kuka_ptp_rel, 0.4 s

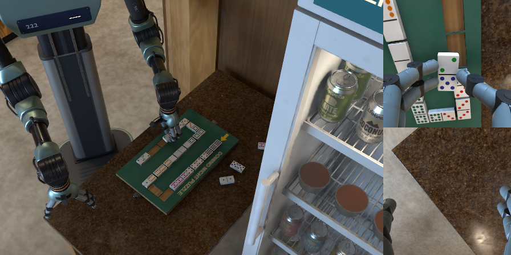R joints 33 -14 57 -12 -91 -82, 580 -107 110, 0 0 -100, 0 100 0, 126, tips 0 -75 146, 12 74 147, -12 74 147. L joints -12 13 106 13 -94 23, 354 297 58, 0 0 -100, -94 -34 0, 21, tips 0 20 145, 12 -18 146, -12 -18 146. Torso joints 823. Base. Camera 1368 40 1398, -59 20 -78, 32 95 0

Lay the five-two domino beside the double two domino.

R: PTP_REL {A1 -0.03, A2 -0.07, A3 0.05, A4 -0.09, A5 -0.02, A6 0.02}
L: PTP_REL {A1 2.68, A2 -11.73, A3 -0.35, A4 -11.47, A5 -2.66, A6 6.04}
L: GRIP(6.6)
